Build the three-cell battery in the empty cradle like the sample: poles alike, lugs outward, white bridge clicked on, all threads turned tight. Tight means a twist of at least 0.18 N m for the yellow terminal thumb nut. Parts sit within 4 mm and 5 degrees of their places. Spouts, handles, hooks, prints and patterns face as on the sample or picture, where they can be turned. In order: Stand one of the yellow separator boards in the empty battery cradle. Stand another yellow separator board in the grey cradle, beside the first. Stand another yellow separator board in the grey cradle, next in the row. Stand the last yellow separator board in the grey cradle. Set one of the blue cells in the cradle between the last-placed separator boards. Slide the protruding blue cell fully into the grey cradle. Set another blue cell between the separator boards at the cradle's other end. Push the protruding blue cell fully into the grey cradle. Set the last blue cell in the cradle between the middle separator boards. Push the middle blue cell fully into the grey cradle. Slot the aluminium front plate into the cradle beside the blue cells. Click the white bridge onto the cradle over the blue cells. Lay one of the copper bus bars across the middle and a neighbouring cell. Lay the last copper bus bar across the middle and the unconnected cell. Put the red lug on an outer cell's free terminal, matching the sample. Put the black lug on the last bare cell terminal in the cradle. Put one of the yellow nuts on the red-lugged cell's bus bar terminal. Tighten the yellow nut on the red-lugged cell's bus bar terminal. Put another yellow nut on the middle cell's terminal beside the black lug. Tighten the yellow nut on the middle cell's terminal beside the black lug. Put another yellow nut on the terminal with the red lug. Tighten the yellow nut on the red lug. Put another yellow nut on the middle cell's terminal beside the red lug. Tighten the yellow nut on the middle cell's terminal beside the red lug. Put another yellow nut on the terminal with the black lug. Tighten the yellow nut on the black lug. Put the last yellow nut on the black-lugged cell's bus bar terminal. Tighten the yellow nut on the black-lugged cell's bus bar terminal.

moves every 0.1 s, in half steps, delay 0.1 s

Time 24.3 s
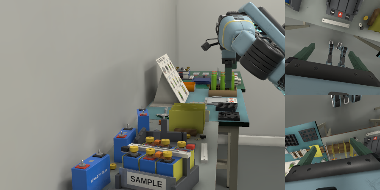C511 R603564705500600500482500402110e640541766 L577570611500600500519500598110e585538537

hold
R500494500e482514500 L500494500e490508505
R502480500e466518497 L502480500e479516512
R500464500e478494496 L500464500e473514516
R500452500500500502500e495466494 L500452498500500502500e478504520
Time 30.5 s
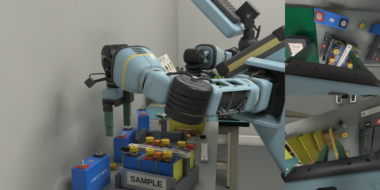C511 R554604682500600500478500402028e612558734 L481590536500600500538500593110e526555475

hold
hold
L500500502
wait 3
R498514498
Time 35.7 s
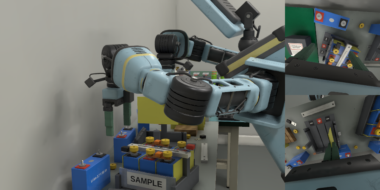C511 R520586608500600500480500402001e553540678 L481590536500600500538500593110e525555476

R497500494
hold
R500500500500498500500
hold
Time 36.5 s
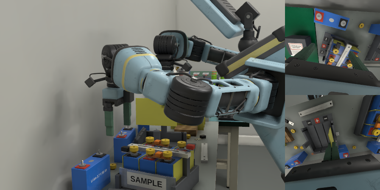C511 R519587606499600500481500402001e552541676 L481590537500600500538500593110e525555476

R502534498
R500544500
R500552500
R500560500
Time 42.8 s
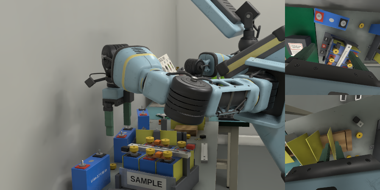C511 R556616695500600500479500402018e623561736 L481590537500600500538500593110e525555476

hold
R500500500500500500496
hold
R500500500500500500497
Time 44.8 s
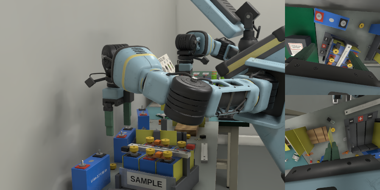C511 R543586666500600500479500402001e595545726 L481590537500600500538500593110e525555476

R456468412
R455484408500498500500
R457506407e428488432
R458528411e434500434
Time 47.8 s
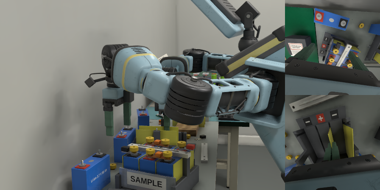C511 R521616619499600500481500402001e555554689 L481590537500600500538500593110e525555476

R500500500500502500515
hold
hold
hold
hold
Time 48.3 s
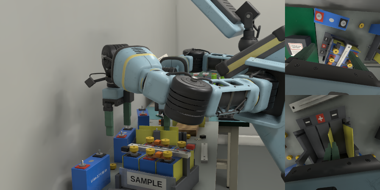C511 R521616619499600500480500402001e555554689 L481590537500600500538500593110e525555476

hold
hold
hold
hold
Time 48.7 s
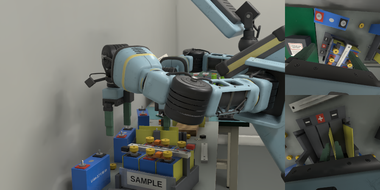C511 R521616619499600500480500402016e555554689 L481590537500600500538500593110e525555476

hold
hold
R500486500
R500466502
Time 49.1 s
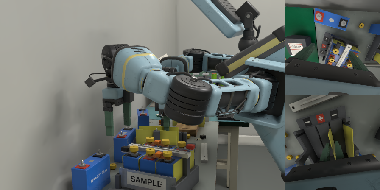C511 R521616619499600500480500402016e555554689 L481590537500600500538500593110e525555476

R503442510
R510430521500500500511
R525446554
R538472583
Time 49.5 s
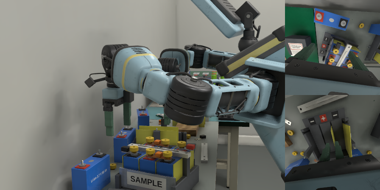C511 R522606621499600500480500402017e557549691 L481590536500600500538500593110e525555476

R545490598
R545496600e570498584
R545498600e575500580 Le500496502
R545496600e581502573
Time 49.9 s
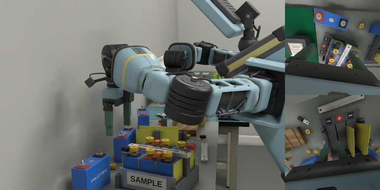C511 R530602641499600500480499402027e570547709 L481590537500600500538500593110e525555476

R545496600e587506568
R547498600e592508562
R545498600502502498500
R545498600
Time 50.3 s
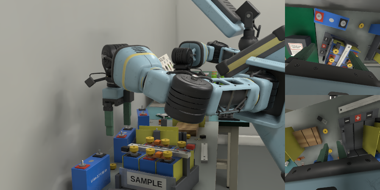C511 R540601663499600500480499402027e589549724 L481590537500600500538500593110e526554476

R545496598
R545498600500500500500
R543496601e603510525
R543498599
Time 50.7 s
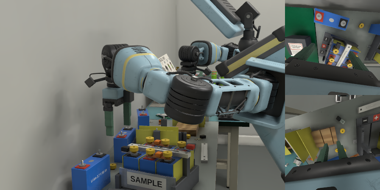C511 R550600684499600500479500402027e610553733 L481590537500600500538500593110e526555476

R540506589500502500500
R535518575
R523520552
R513516531
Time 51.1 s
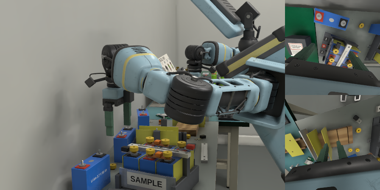C511 R559602704499600499478499402027e629556736 L481590537500600500538500593110e525555476

R505510516
hold
hold
hold
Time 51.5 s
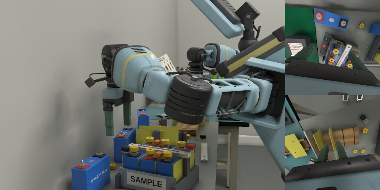C511 R560604708499600500478500402027e633557736 L481590537500600500538500593110e525555476

R498512500
R496526502502500500500
R496540502
R496546500
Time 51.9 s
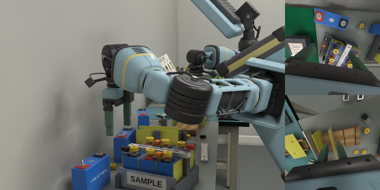C511 R560608709500600501478500402027e633558736 L481590537500600500538500593110e525555476

R500542500
R500530500
R500516500
hold
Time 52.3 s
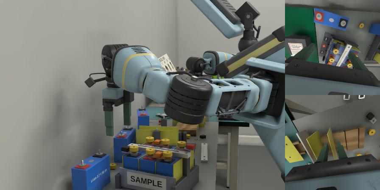C511 R560616709500600501478500402027e633560736 L481590537500600500538500593110e525555476

hold
R500498500500500500495
hold
R500500500500500500495
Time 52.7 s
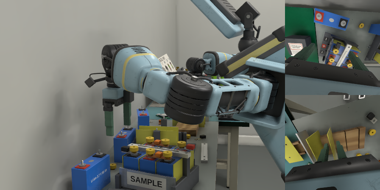C511 R560616709500600501478501402022e633560736 L481590537500600500538500593110e525555476

R500500500500500500495
R500500500500500500495
R500500500500500500495
R500500500500500500495
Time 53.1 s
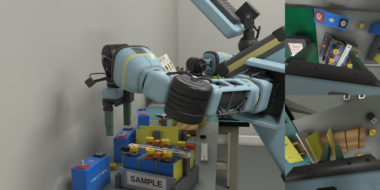C511 R560616709500600501478501402012e633560736 L481590537500600500538500593110e525555476

R500500500500500500496
hold
R500500500500500500497
hold
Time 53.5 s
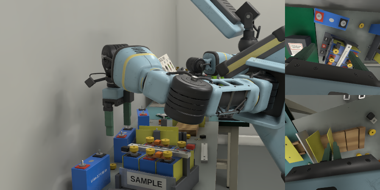C511 R560616709500600501478501402002e633560736 L481590537500600500538500593110e525555476

hold
hold
R500500500500500500497
hold
hold
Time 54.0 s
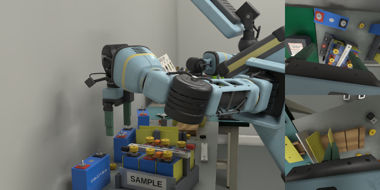C511 R560616709500600501478500402001e633560736 L481590537500600500538500593110e525555476

R500486500
R500468498e498486500
R497446494e492478501
R490430483
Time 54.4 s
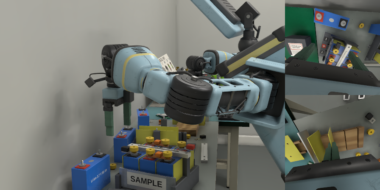C511 R560613709500600501478500402001e633559736 L481590537500600500538500593110e525555476

R478432456
R466444431
R460454415500498500500
R458460411e414464484
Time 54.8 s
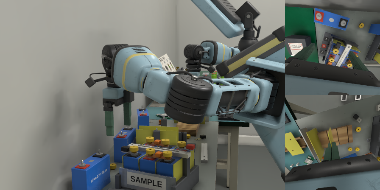C511 R555599700499600501478500402001e624554735 L481590537500600500538500593110e525555476

R458462411
R456460412
R456460412
R456460412e414462456
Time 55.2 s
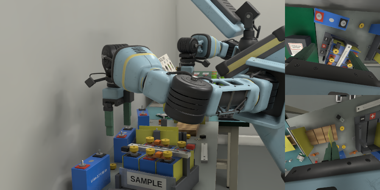C511 R546590680499600501479501402001e604547731 L481590537500600500538500593110e525555476

R458462411500498500500e417460449
R458464411e421466445
R456474410e422472439
R456492410e426482436
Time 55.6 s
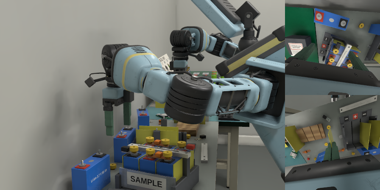C511 R537582661500600501480501402001e586539720 L481590537500600500538500593110e525554476

R458520413e430494436
R461544419e436510441
R466556433498498500500e448522453
R475558448e458526462
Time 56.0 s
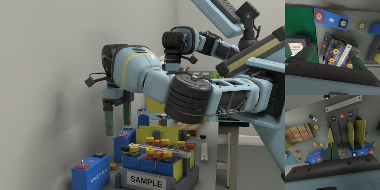C511 R528585642500600501480501402001e571537706 L481590536500600500538500593110e525555476

R483544467
R490528481
R495514490
R498506496
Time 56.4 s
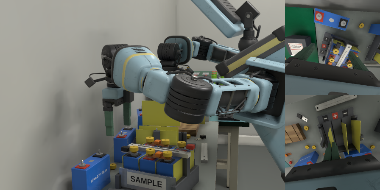C511 R524595634500600500480500402001e564542700 L481590537500600500538500593110e526554476

hold
hold
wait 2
R504510498
R506522495
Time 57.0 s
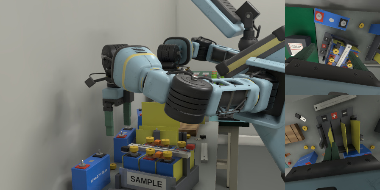C511 R523596633500600500480500402001e564542700 L481590537500600500538500593110e526554476

R506534495
R502542498
R498554500
R496562502
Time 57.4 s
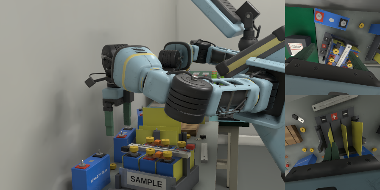C511 R524602632500600500480500402001e563546700 L481590537500600500538500593110e526554476

R496554500
R496540500
R498528500e498506498
R500522500
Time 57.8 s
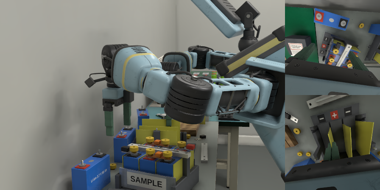C511 R523613633500600500481500402001e562552700 L481590537500600500538500593110e526554476

R500510500
R500504500
hold
hold
R500502500500500500515
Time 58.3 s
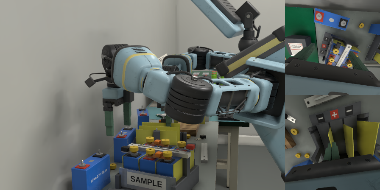C511 R523616633499600500481500402001e562552700 L481590537500600500538500593110e526555476

hold
hold
R500500500
hold
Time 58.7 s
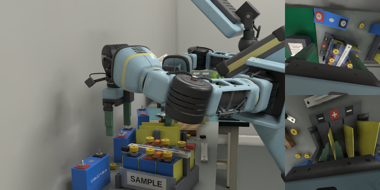C511 R523617633499600500481500402016e562553700 L481590537500600500538500593110e526555476

hold
R500484500
R500466502
R503442508
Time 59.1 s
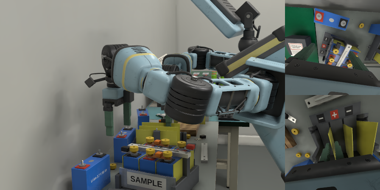C511 R523614633499600500481500402016e562552700 L481590537500600500538500593110e526555476

R510430521500500500512
R525446552
R538472583500502500500
R543490599e575496576
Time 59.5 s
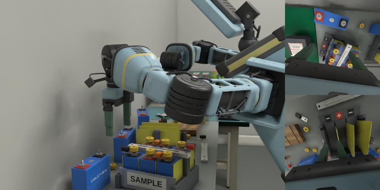C511 R527602641499600500480500402028e567546705 L481590536500600500538500593110e526554476

R545496600
R547496600
R547498600
R545498600500502500500e595508554
